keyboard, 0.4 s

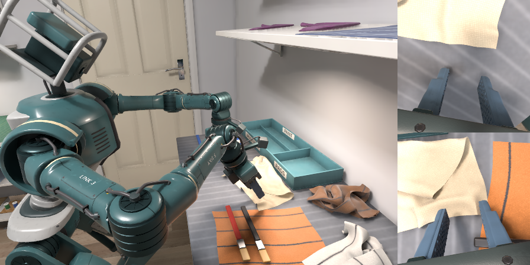R 131 445 611, 45 88 16, 34 0 -94, 39. L 56 449 823, 0 100 0, -85 0 -52, 38. Base. Camera 498, -3 39 92, 100 7 0

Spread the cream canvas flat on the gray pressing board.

R> d8 f15 w2 L> d12 f16 s28 q1
